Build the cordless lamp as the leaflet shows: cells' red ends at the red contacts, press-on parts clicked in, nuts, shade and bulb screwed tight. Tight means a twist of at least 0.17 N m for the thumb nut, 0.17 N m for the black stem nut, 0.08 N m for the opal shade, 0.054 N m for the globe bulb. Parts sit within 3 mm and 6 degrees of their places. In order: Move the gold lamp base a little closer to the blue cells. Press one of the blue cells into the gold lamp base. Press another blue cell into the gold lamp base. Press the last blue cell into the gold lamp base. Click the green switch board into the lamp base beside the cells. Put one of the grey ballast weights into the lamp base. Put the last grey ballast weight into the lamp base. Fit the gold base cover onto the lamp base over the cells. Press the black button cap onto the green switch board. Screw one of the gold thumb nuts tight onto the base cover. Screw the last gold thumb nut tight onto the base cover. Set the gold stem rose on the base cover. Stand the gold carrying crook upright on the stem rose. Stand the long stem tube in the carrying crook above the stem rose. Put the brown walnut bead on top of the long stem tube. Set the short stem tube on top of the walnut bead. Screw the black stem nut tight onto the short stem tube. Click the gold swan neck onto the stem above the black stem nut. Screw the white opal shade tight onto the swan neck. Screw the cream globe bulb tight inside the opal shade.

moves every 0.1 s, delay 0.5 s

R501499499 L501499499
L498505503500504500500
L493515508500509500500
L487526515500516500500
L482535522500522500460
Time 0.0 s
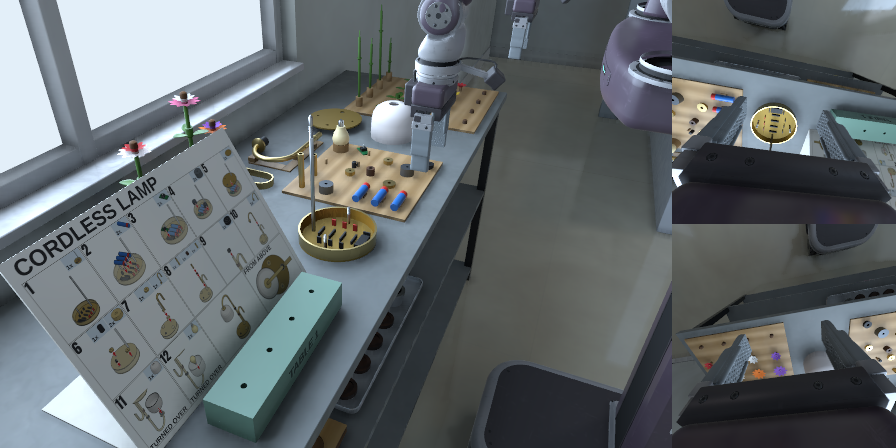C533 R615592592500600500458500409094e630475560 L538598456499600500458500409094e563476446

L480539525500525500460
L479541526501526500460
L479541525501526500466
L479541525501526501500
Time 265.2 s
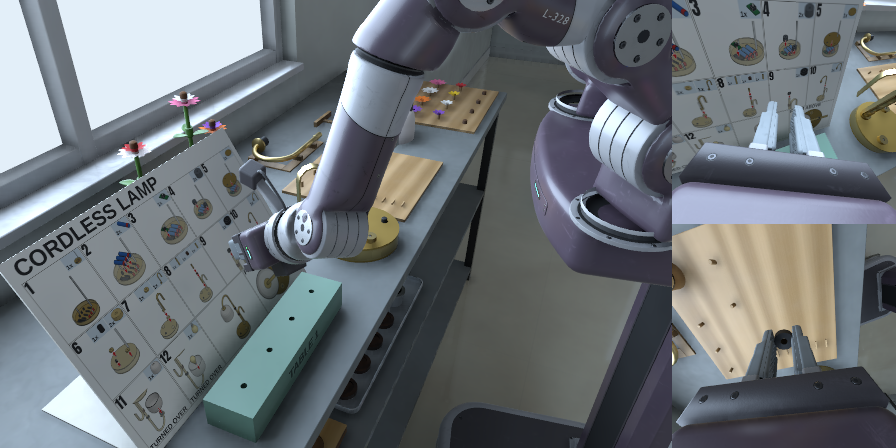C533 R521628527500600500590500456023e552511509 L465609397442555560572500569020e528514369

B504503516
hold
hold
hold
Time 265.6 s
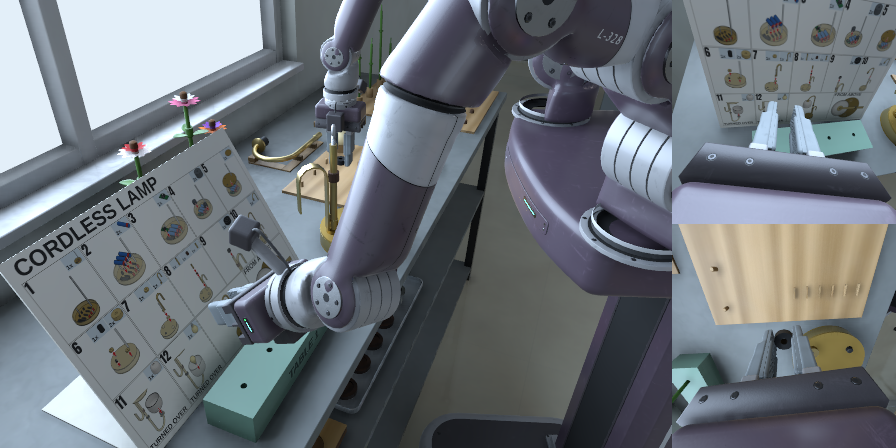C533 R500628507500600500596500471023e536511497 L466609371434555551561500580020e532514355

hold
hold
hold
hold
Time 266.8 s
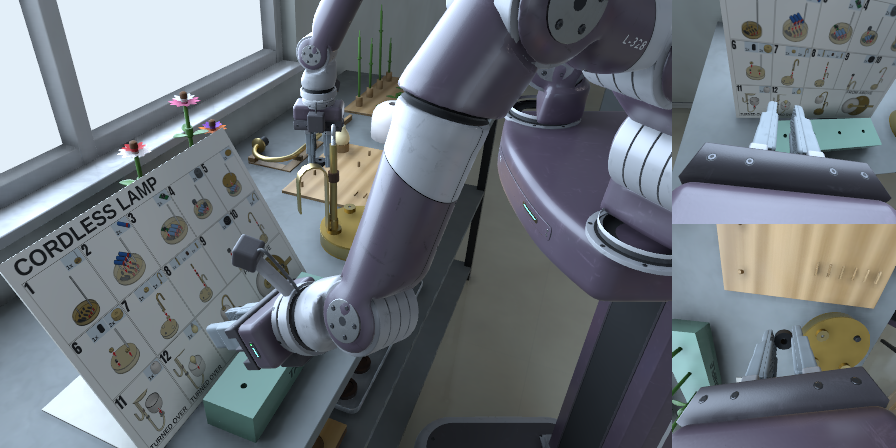C533 R489621501500600500600500499023e530509489 L466608364431555548557500582020e534514349

R512462467500458499500
R518466467499462499500
R522472470499470499500
R523479475499478499500
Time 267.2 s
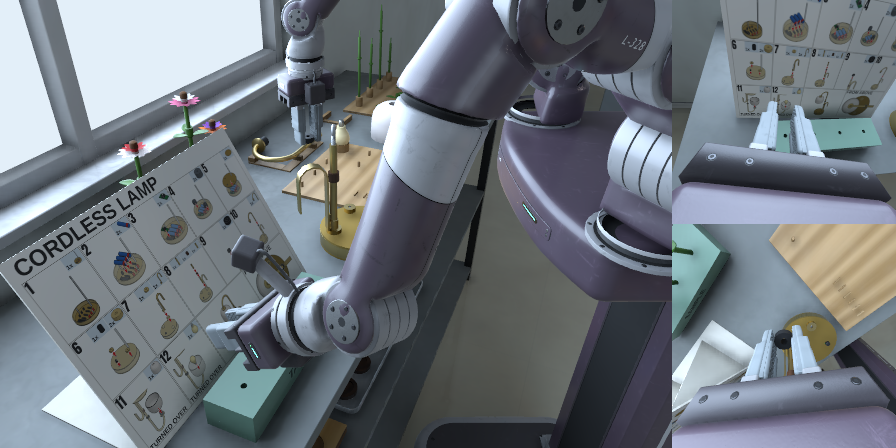C533 R486605492500600501582500557023e535502483 L466608364431555548557500582020e534514349

R519487482499486499500
R513493489499493500500
R507497495500497500500
hold
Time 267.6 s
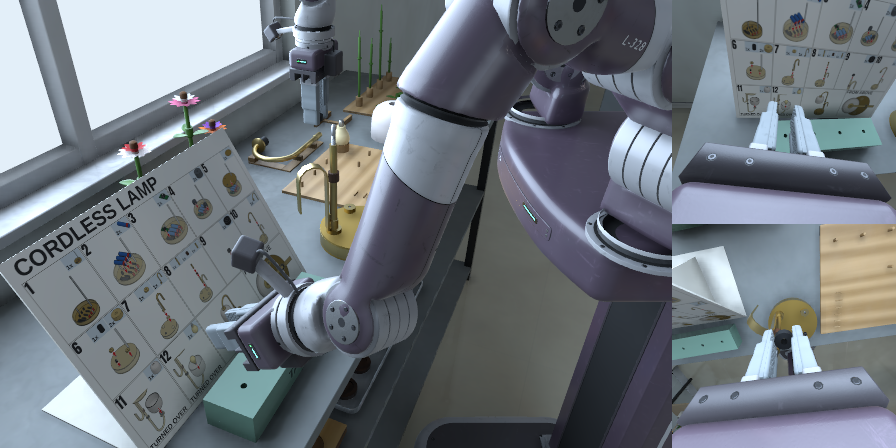C533 R492589477499600501535499594023e546492474 L466609364431555548557500582020e534514349

hold
hold
hold
hold
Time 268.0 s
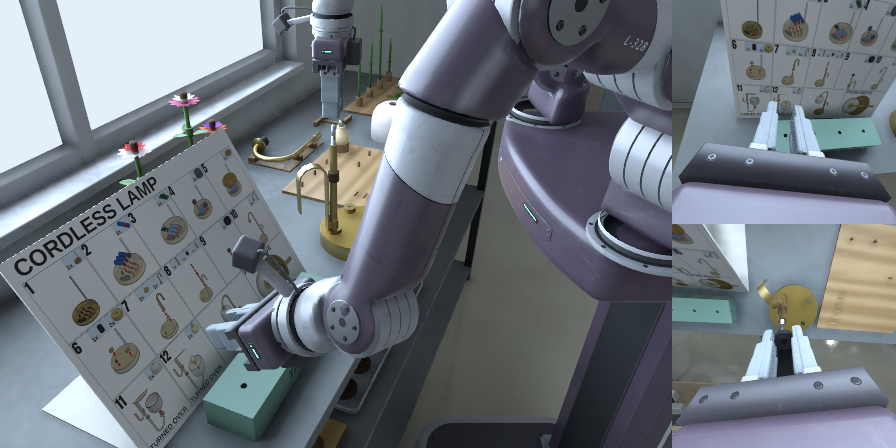C533 R499584470500600501517499599023e555487470 L467608364431555548557500582020e534514349

hold
hold
R501501500
R501503499
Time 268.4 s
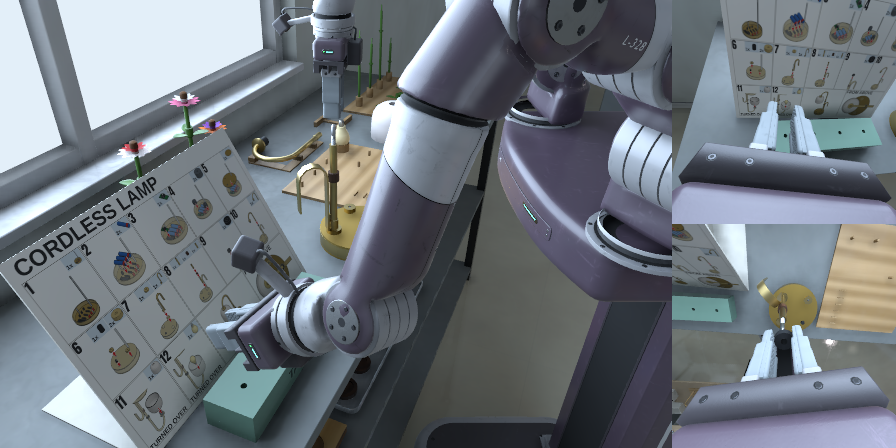C533 R499584470500600501517499599023e555487470 L466608364431555548557500582020e534514349

R501505499
R501507500
R502508500
R502508500
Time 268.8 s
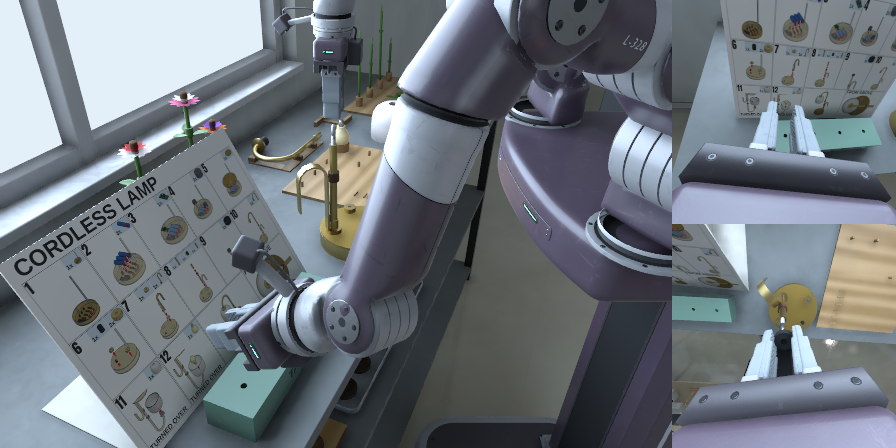C533 R499585470500600501517499599023e555487470 L467608364431555548557500582020e534514349

R501508501
R501508501
R502509500
R502509500
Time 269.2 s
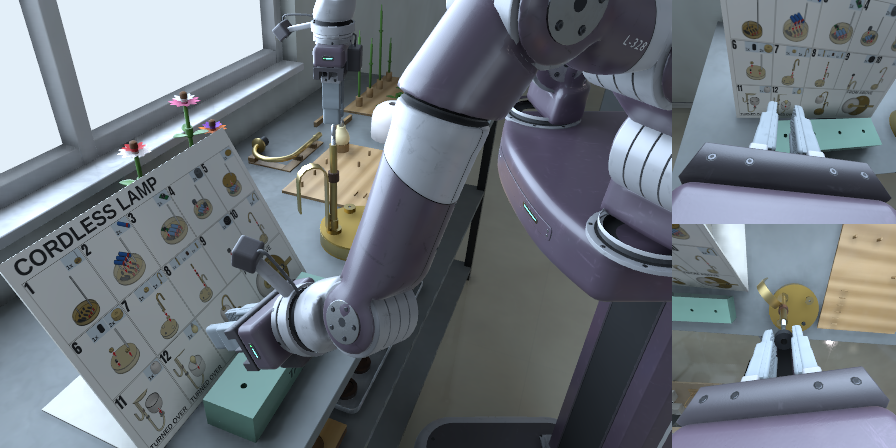C533 R499588469500600501517499599023e554488470 L466608364431555548557500582020e534514349

R502510500
R502509500
R502508500
R502507500
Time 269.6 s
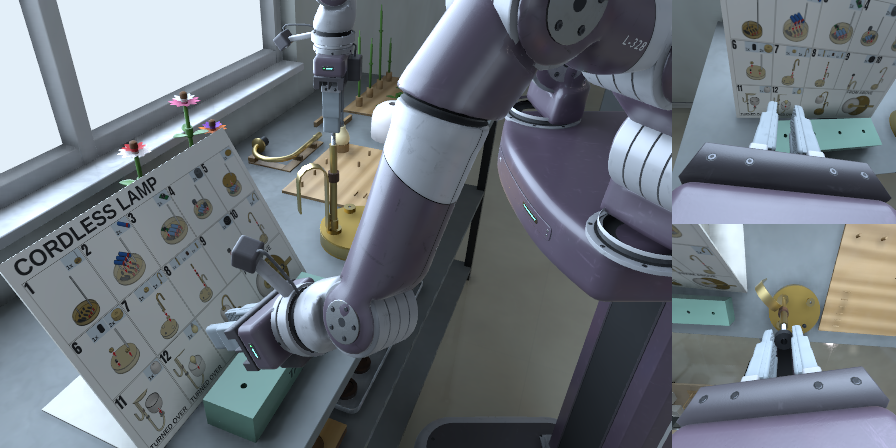C533 R499591469500600501517499599023e552488470 L466609364431555548557500582020e534514349

R502504500
hold
hold
R502501500500523500500
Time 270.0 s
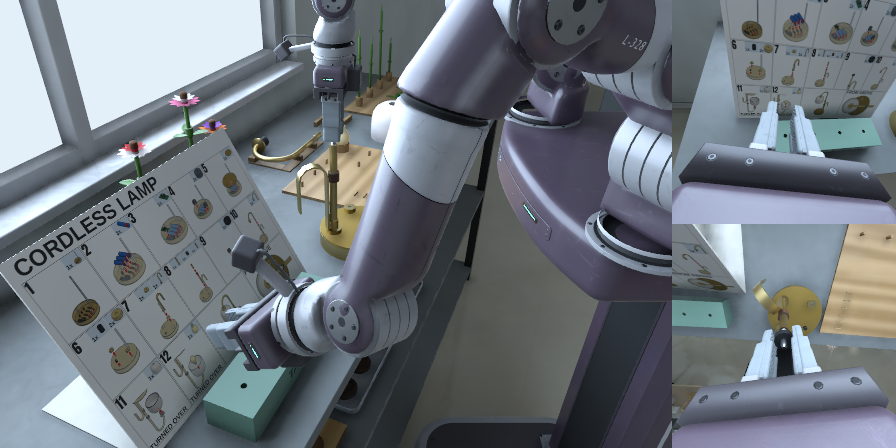C533 R499596469500600501517499599023e549490470 L466608364431555548557500582020e534514349

R502501501500546500500
R502501501500554500500
R501501501500555500500
R501501502500556500500
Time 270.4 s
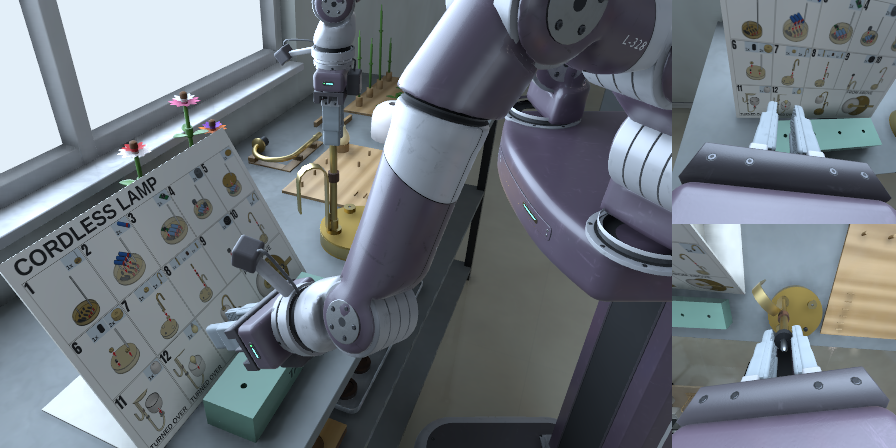C533 R499597469500600501517499599023e548490470 L467608364431555548557500582020e534514349

R501501502500556500500
R502501502500556501500
R502501502500556501500
R502501503500556500500
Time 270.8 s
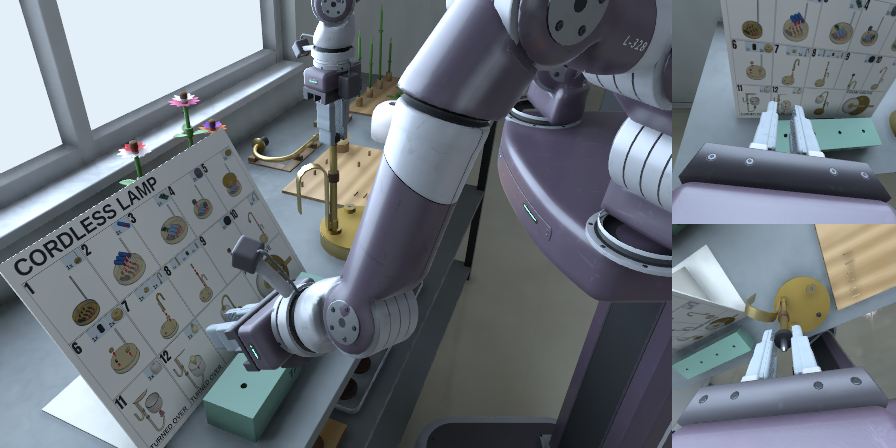C533 R499597469500600501579499561023e548491470 L467608364431555548557500582020e534514349

R502501503500556500500
R502501503501555500500
R503501503500555500500
R503501503500555500500
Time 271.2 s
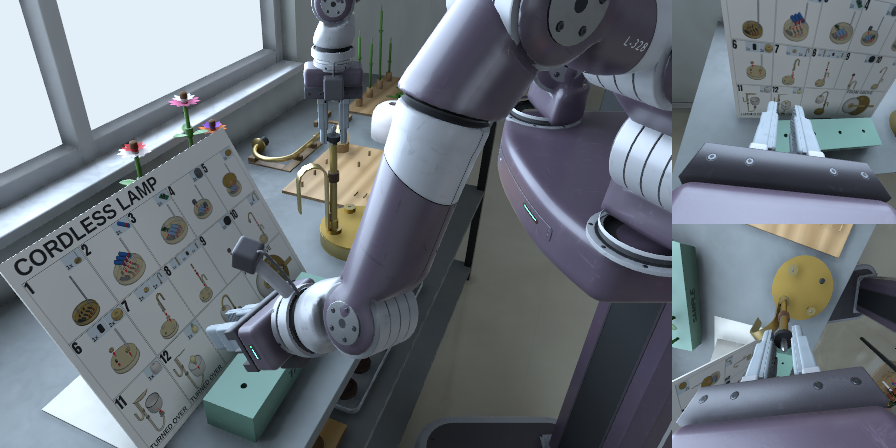C533 R499597469500600500600500492023e548491470 L466609364431555548557500582020e534514349

R503501503501556500500
R504501503501556500500
R504501503500556500500
R504501502500555500500
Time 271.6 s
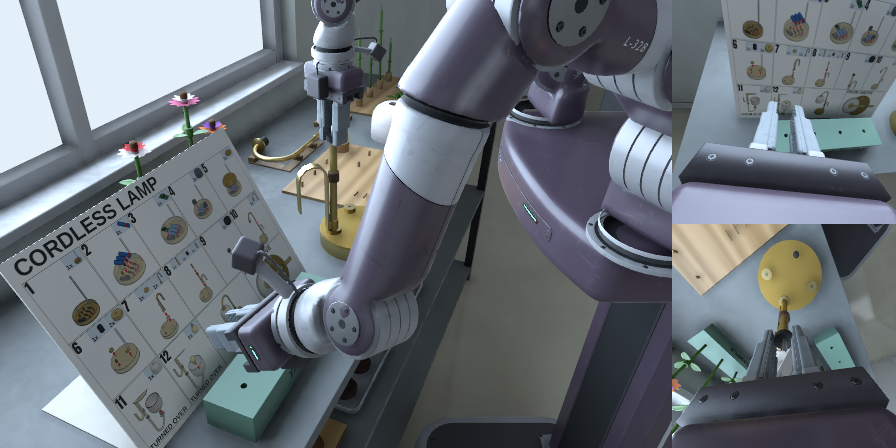C533 R499597470500600500553500415023e549491470 L466609364431555548557500582020e534514349

R504502502500555499500
R504502502500556499500
R504501501500556500500
R504501501500555500500
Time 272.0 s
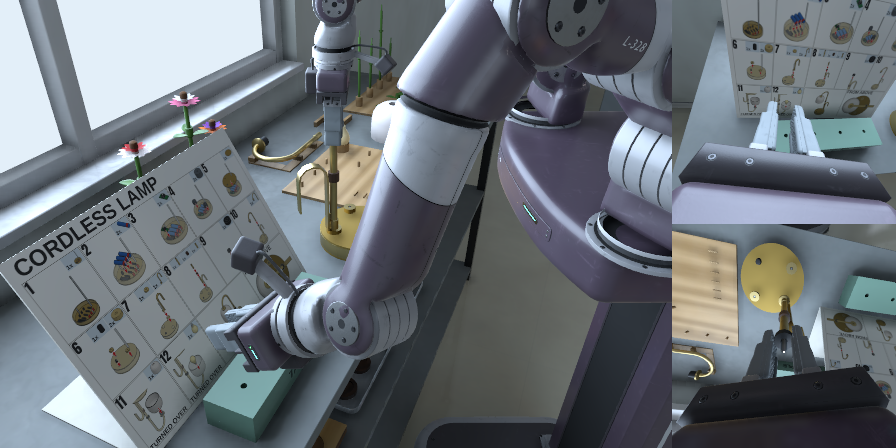C533 R499597470499600500471500404023e549491470 L466609364431555548557500582020e534514349

R504501501500556500500
R504501501500556500500
R504502500500555500500
R504502500500556500500
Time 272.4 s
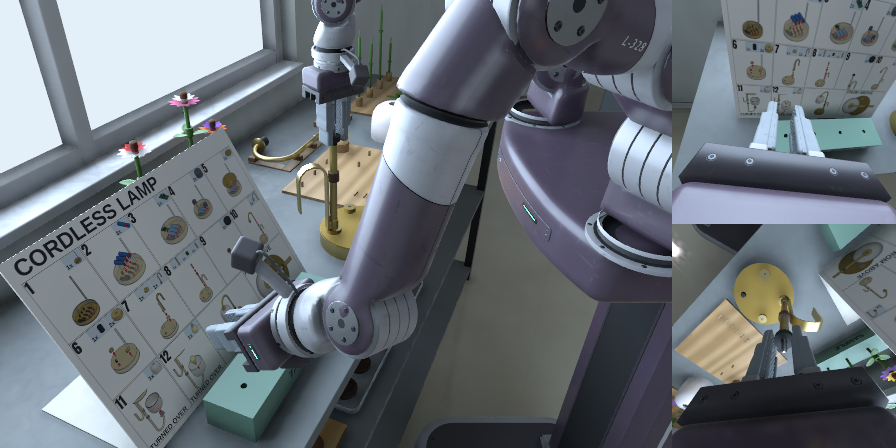C533 R499597469500600501410500457023e549491470 L466609364431555548557500582020e534514349

R504501500500556499500
R503501500500555499500
R503501500500552500500
R503501500500533500500
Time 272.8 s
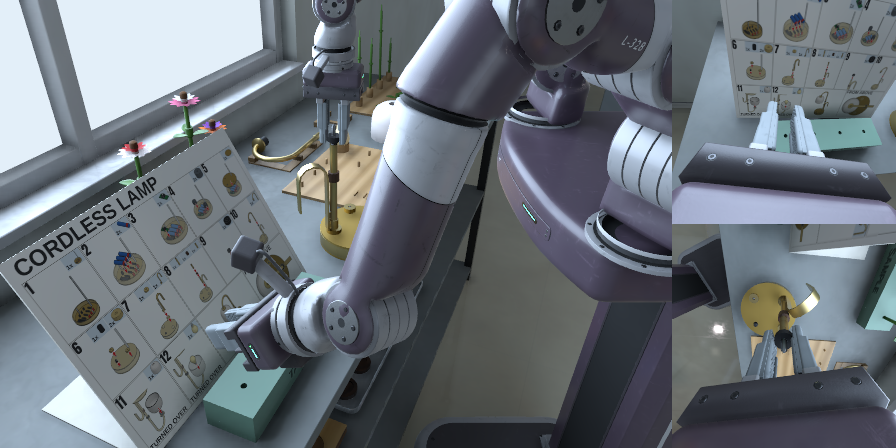C533 R499597469499600501407499537023e549491470 L466609364431555548557500582020e534514349

hold
hold
R502501500500500499504
hold
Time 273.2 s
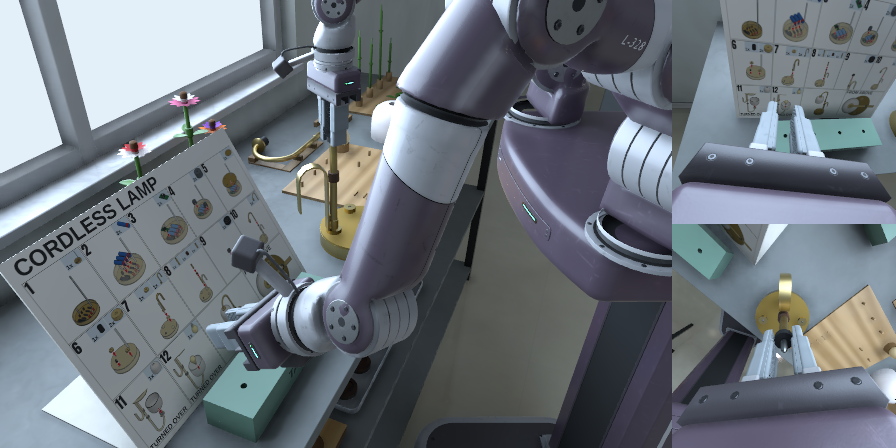C533 R499597469500600501455499590023e549491470 L466608364431555548557500582020e534514349

hold
R503500500500500500510
R503499501500497500508
R501498502500479500500
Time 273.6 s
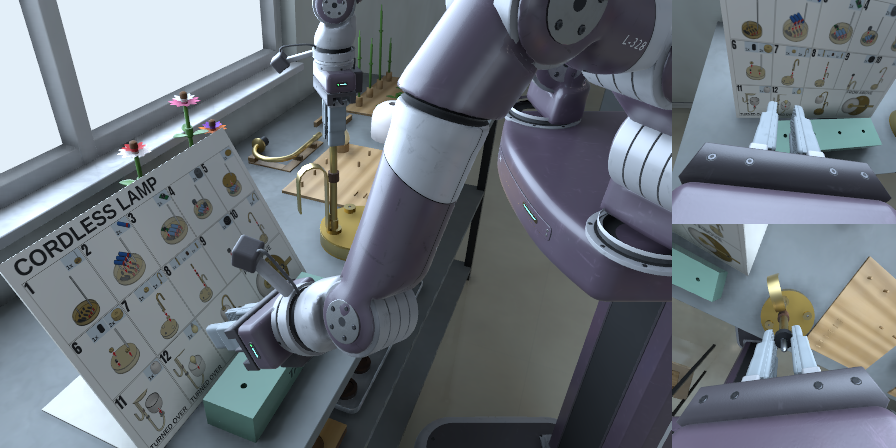C533 R499597470500600501473499596022e549491470 L467608364431555548557500582020e534514349

R501499501500459499500
R501499501500450499500
R501499501499448500500
R501499500499448500500
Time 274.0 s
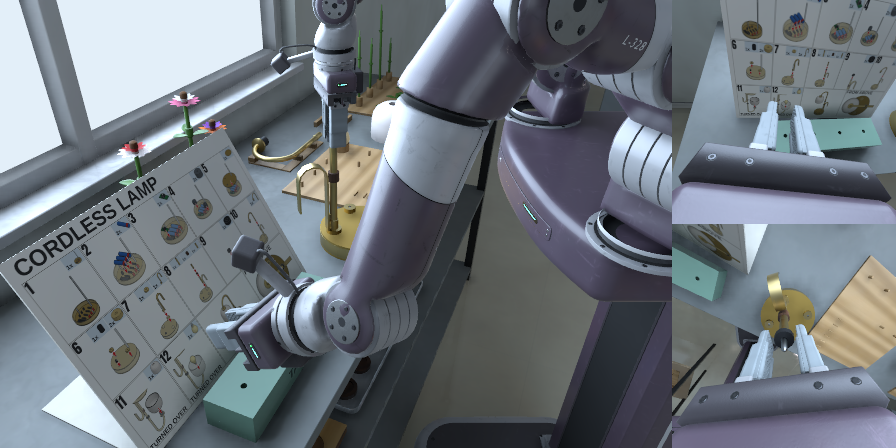C533 R499597470500600501471499596030e549491470 L466608364431555548557500582020e534514349

R501499500500449500500
R501499501500449500500
R501500501500449499500
R501500501500448499500
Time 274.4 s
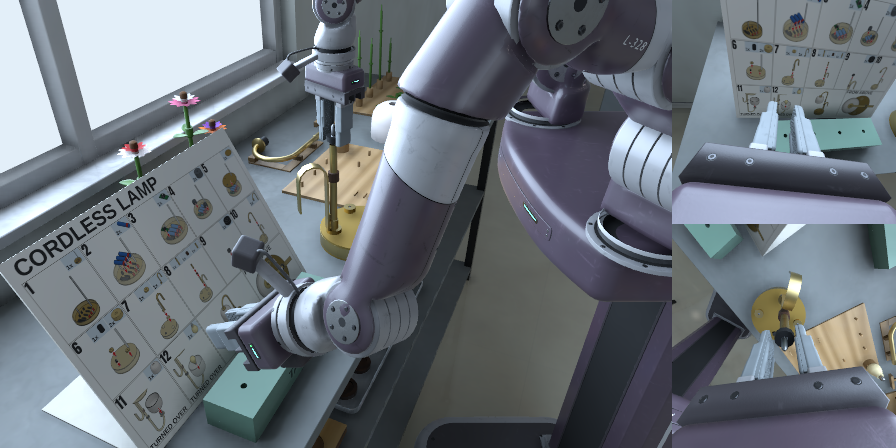C533 R499597470500600501417500555030e549491470 L466608364431555548557500582020e534514349

R501499500499448500500
R501499500499449500500
R501500501500449500500
R501500501500449499500
